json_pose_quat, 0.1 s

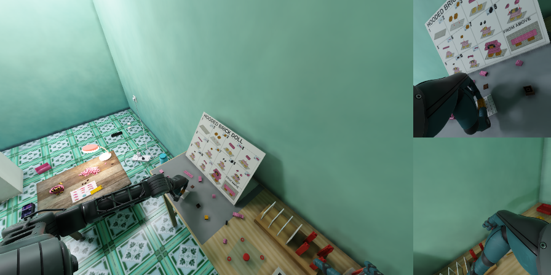R 521 -66 1057, 50 57 -65, 72 -69 -5, 96, tips 15 -12 123, 21 106 124, 4 106 125, -13 107 122. L 406 490 775, 2 -2 -100, -92 -39 -1, 10, tips 18 -29 106, 18 -64 108, 7 -45 63, -10 -43 56. Base. Head 51 41. Camera 213 65 1540, 48 58 -66, 77 -64 0
{"right": {"position": [0.521, -0.066, 1.057], "rotation": [0.187, -0.838, -0.349, -0.375], "gripper": 0.096, "thumb": [0.015, -0.012, 0.123], "index": [0.021, 0.106, 0.124], "middle": [0.004, 0.106, 0.125], "ring": [-0.013, 0.107, 0.122]}, "left": {"position": [0.406, 0.490, 0.775], "rotation": [0.004, 0.835, -0.550, 0.014], "gripper": 0.010, "thumb": [0.018, -0.029, 0.106], "index": [0.018, -0.064, 0.108], "middle": [0.007, -0.045, 0.063], "ring": [-0.010, -0.043, 0.056]}, "base": [0.000, 0.000, 0.000], "head": [0.882, 0.721]}

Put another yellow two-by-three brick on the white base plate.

{"left": {"position": [0.405, 0.490, 0.774], "rotation": [0.005, 0.835, -0.550, 0.019], "gripper": 0.000, "thumb": [0.018, -0.034, 0.104], "index": [0.019, -0.056, 0.104]}}
